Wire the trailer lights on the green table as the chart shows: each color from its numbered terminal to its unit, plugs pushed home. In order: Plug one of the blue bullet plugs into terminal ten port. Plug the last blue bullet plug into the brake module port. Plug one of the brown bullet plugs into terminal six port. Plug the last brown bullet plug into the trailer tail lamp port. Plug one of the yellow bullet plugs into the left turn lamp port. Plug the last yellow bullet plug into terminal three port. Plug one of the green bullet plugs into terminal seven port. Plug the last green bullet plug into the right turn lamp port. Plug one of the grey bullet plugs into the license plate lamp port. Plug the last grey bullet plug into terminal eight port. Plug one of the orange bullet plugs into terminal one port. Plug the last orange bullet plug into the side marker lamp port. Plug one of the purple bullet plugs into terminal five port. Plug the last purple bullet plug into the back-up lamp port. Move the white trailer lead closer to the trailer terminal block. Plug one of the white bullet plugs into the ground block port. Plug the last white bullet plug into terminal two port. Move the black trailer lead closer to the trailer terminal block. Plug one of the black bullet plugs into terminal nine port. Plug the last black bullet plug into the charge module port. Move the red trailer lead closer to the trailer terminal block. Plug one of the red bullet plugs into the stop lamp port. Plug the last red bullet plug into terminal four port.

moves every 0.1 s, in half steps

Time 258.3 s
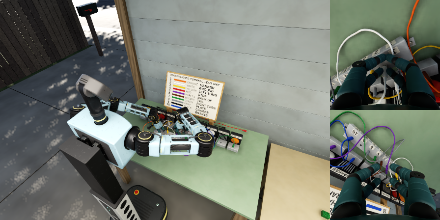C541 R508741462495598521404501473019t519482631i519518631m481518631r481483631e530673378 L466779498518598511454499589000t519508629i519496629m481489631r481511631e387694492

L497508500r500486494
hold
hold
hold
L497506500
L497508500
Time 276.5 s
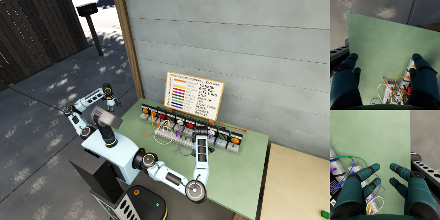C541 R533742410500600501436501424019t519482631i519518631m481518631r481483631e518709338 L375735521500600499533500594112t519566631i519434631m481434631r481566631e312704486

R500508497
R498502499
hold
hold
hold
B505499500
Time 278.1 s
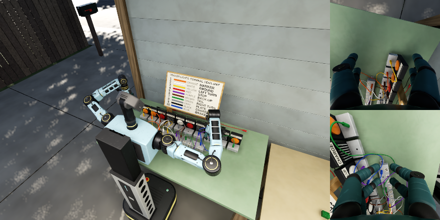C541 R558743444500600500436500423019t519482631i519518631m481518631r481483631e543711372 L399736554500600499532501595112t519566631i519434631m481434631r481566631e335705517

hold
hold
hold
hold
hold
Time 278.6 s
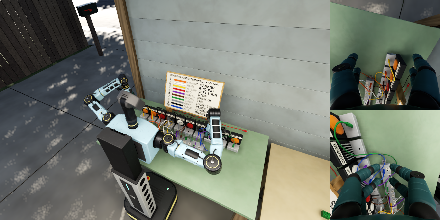C541 R559743445500600501436501423019t519482631i519518631m481518631r481483631e544711374 L399735554501600500532500595112t519566631i519434631m481434631r481566631e337705519

hold
hold
hold
L519500508500502500500t500493500i500508500m500507500r500493500
L546504522498504499500t500488500i500513500m500512500r500488500
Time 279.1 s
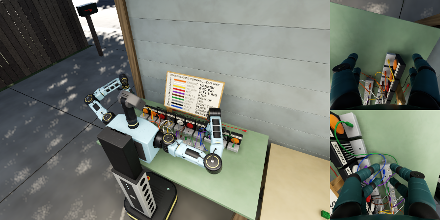C541 R559743446500600501436501423019t519482631i519518631m481518631r481483631e544711374 L400736555500600500532500595112t519565631i519435631m481435631r481565631e337705520

L579508539500508497500t500488500
L599510549500508497500t500489500i500511500m500510500r500490500
L611510554501510496500t500489499i500512499m500510499r500490499
L615508555501510496500t500488495i500512495m500510499r500489499
L616508553501510496500t500488488i500512489m500511494r500489494
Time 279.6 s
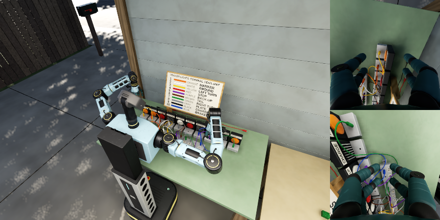C541 R559743446500600500436501423019t519482631i519518631m481518631r481483631e544711374 L420737565502600498537501593075t519545630i519454630m481452631r481548631e354702531

L617508556501510496500t500483483i500517483m500512487r500487487
L617512556501510496500t500486485i500514484m500517482r500484482
L617516556502510494500t500489489i500512488m500514485r500486485
L615522555502510494500t500492494i500509492m500511489r500490489
L611532554502510494500t500492497i500508496m500508493r500491493
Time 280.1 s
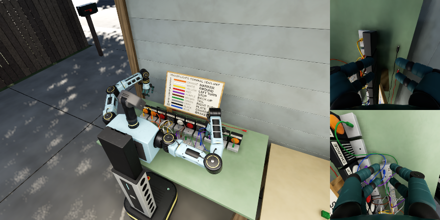C541 R559743446500600500436501423019t519482631i519518631m481518631r481483631e544711374 L444740577504600496544502590036t519525611i519474611m481472613r481528613e379701538

L602550549502510494500t500497499i500507498m500508496r500492496
L587572542504508495500t500496499i500502499m500507498r500493498
L558596529503506497500i500503499m500503499r500496499
L533612516t500498499m500502499r500498499
L512616507t500497498i500506497m500504497r500496497
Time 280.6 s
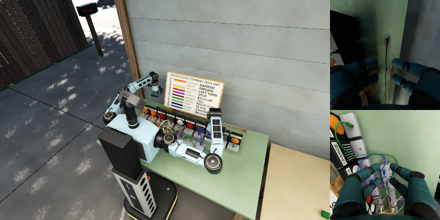C541 R559743446500600500436501423019t519482631i519518631m481518631r481483631e544711374 L461755584505600495549501587023t519519609i519480609m481480609r481520609e400707537

L500610503t500499500i500501500m500501500r500499500
L497592500t500500501
L497570497
L498542499
hold
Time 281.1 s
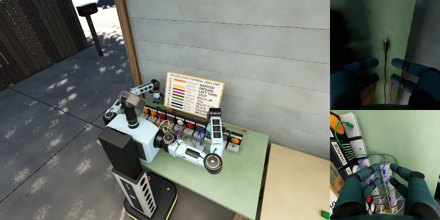C541 R559743446500600501436501423019t519482631i519518631m481518631r481483631e544711374 L461773585506600496549501587022t519519609i519481609m481481609r481519609e400715537

hold
hold
hold
L498516499501502498500
L498532499501506498500
L498554499501510498500
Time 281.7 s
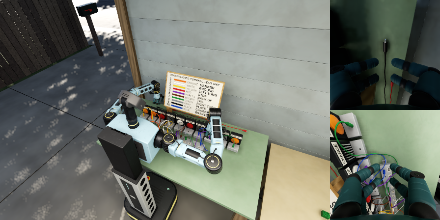C541 R559743446500600501436501423019t519482631i519518631m481518631r481483631e544711374 L461776585506600497550500587022t519519609i519481609m481481609r481519609e400716537

L500566500500514500500
L500572500500512500500
L500568500500508500500
L498556499501504498500
L497542500
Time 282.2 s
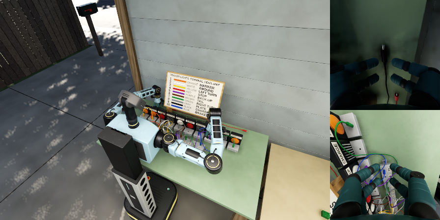C541 R559743446500600500436501423019t519482631i519518631m481518631r481483631e544711374 L462790585506600496556500583022t519519609i519481609m481481609r481519609e403722535

L496530499
L497520497
hold
L498506499
hold
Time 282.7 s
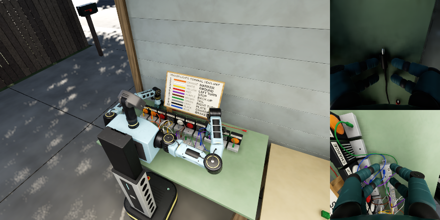C541 R559743446500600501436501423019t519482631i519518631m481518631r481483631e544711374 L462793585506600497556499583021t519519609i519481608m481481609r481519609e404724535

hold
hold
Lt500496501i500504501m500505500r500495500
hold
Lt500495501i500504501m500505500r500495500
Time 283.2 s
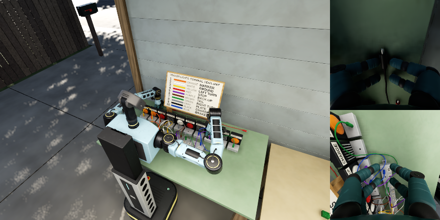C541 R559743446500600501436501423019t519482631i519518631m481518631r481483631e544711374 L462794585506600497556499583015t519515609i519484608m481484609r481516609e405724535

Lt500495501i500504501m500505500r500495500
Lt500495501i500504501m500505500r500495500
Lt500495500i500504501m500505500r500495500
Lt500501500i500499500m500505500r500495500
Li500499500m500505500r500495500
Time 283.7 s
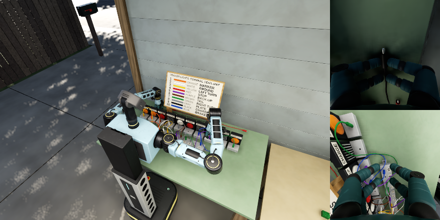C541 R559743446500600501436501423019t519482631i519518631m481518631r481483631e544711374 L462794585506600497556499583009t518511609i519486609m481491609r481509609e405724535

Lm500505500r500495500
Lm500505500r500495500
Lm500505500r500495500
Lm500506499r500494499
Lm500503498r500498498
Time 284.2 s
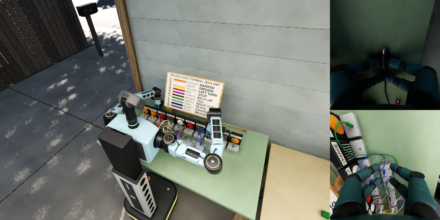C541 R559743446500600501436501423019t519482631i519518631m481518631r481483631e544711374 L462794585506600497556499583011t518512609i519486608m481493611r481507611e405724535

Lt500499499i500502499m500504496r500496496
L496504499t500497499i500504499m500506495r500494495
Li500504498
Li500503499
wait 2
L496498499
L496494499
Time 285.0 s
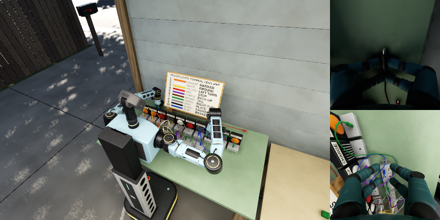C541 R559743446500600501436501423019t519482631i519518631m481518631r481483631e544711374 L462794585506600497556499583009t518511608i519487608m481494610r481507610e404724535

L496488499
L496478499500500500500
L493456499502502501500
L487434503505504504500
L466410513510508510500
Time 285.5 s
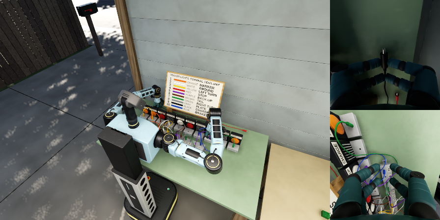C541 R559743446500600501436500423019t519482631i519518631m481518631r481483631e544711374 L461786586505600498557499582009t518511609i519487608m481494610r481507610e402721536

L445396527516514518500
Re502500504 L428388534521518522500e457432512
L419388540524520527500
L416388540526520529500
L416388540526522529500
